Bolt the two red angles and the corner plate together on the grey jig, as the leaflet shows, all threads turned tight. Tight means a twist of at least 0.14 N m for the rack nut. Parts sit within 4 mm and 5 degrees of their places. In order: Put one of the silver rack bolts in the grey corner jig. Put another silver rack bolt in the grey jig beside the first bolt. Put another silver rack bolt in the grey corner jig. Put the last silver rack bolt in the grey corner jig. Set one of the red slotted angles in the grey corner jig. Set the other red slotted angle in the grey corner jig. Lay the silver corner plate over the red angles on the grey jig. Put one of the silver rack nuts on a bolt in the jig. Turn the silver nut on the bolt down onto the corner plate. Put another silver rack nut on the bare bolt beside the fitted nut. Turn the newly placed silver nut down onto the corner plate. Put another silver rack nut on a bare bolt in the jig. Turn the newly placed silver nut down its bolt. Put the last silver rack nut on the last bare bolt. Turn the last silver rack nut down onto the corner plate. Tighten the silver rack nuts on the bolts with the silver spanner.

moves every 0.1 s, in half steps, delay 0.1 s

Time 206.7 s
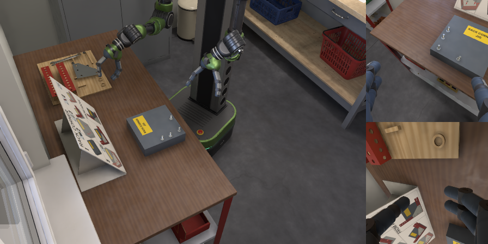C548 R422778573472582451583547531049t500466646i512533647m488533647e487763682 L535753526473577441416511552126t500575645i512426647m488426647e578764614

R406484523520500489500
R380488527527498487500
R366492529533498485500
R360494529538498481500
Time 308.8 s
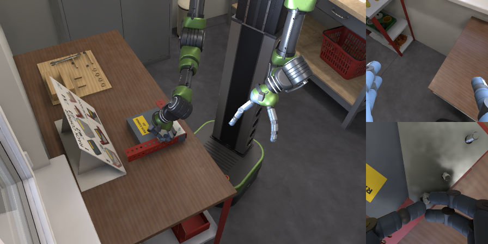C548 R492789484500600502593501464000t500490629i512511631m488503628e522713560 L569714435473577442416511553126t500575645i512426647m488426647e612725523

R494502513500666500500
R496502514502666499500
R499502515504666499500
R501502515504668499500
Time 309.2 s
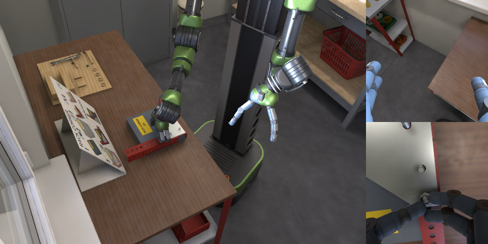C548 R491789485500600498535498406000t500490629i512511631m488503628e516705549 L569714435473577442416511553126t500575645i512426647m488426647e612725523

R502502514503668497500
R506502513503668497500
R508502512503660497500t500505498i500492496
R507502508503620497500t500502499i500497499
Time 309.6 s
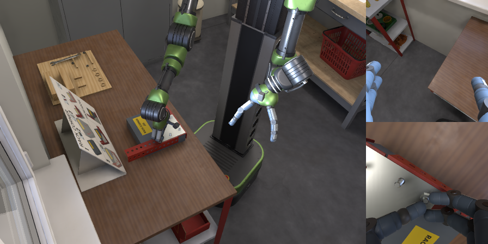C548 R491789487499600499452498413000t500490629i512511631m488503628e509703549 L569714435473577442416511553126t500575645i512426647m488426647e612725523

R506502506501574497500t500499500i500501500m500501500
Rt500498500i500502500m500502500
R503502503499504498500t500496500i500504500m500504500
R500500500499456498500t500494500i500505500m500505500
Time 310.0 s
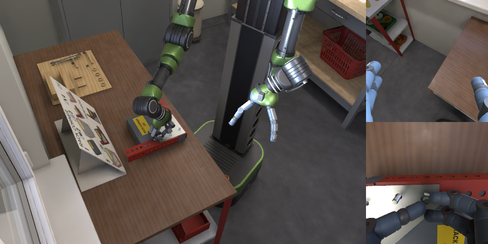C548 R491789487500600500415500448000t500490628i512512631m488503628e508707554 L569714435473577442416511553126t500575645i512426647m488426647e612725523

R496498499500408500500t500493501i500505500m500509502
R495496497500368500500t500497500i500502499m500509502
R497498497500348500500t500499500m500507502
R501496496500340500500
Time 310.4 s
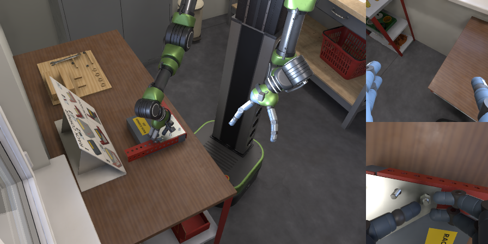C548 R491790487500600499437499422013t500483629i512517631m488511629e508704550 L569714435473577442416511553126t500575645i512426647m488426647e612725523

R503496495502338499500t500500501m500502501
R505496496503338501500
R503496497501338502500
R504498499501336502500
